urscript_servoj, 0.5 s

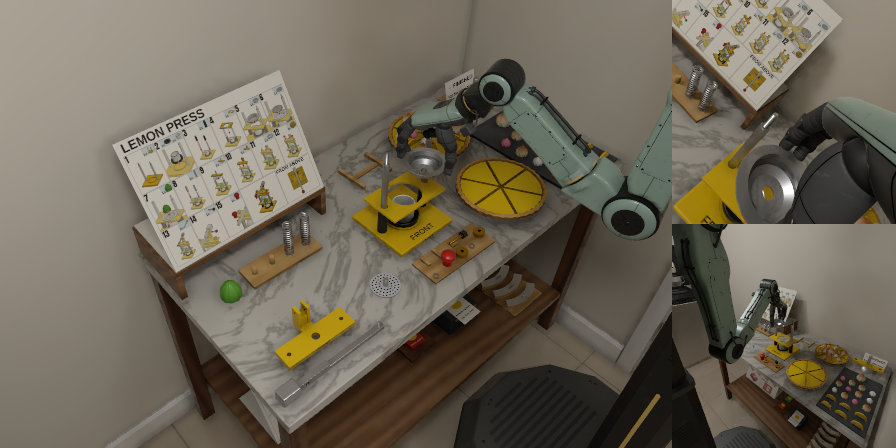R joints -15 -3 129 0 -88 2, 502 130 249, 1 1 -100, 97 23 1, 92, tips 19 2 149, 31 113 150, 8 113 150, -13 51 67. Torso joints 784. Base. Camera -173 969 1116, 54 -46 -71, -66 -75 -1
servoj([-0.2571, -0.0558, 2.2446, -0.0078, -1.5346, 0.0282])
rq_move(51)
set_thumb([0.019, 0.002, 0.149])
set_index([0.031, 0.113, 0.150])
set_middle([0.008, 0.113, 0.150])
set_ring([-0.013, 0.051, 0.067])
set_torso([0.784])
set_base([0.000, 0.000, 0.0000])

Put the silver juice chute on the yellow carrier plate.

servoj([-0.2033, -0.0157, 1.9199, 0.0162, -1.2617, -0.0202])
rq_move(83)
set_thumb([0.020, 0.023, 0.149])
set_index([0.030, 0.102, 0.151])
set_middle([0.008, 0.101, 0.150])
set_base([0.000, 0.000, -0.0003])
